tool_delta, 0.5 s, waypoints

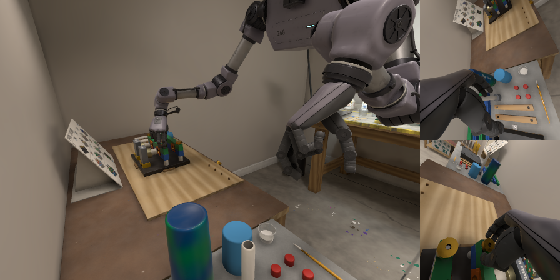R -240 327 924, -1 100 2, -3 2 -100, 32, tips 15 24 124, 23 71 125, 5 70 125, -11 40 66, -27 37 59. L 184 168 314, 17 93 -34, 87 -30 -40, 65, tips 15 -7 125, 24 -86 125, 5 -87 125, -11 -40 66, -27 -37 60. Base. Camera 466, -2 32 95, 100 5 0

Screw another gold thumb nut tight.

R500500498498500410491t500503500i499495500m500495500r500500499l500500500 L499499500499500500501t500500500i500500500m500499500r500500499l500500500 B500499500
